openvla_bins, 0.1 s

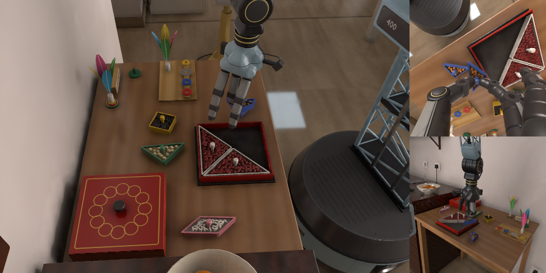R 95 -110 1027, -3 68 73, -49 63 -60, 6, tips 0 -18 175, 30 98 175, 0 12 178, -30 99 175. Base. Camera 818, 0 -65 -76

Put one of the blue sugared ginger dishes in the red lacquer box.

114 137 123 128 113 110 0 128 128 128 128 128 128 128 128 128 128 128 128 128 128 128
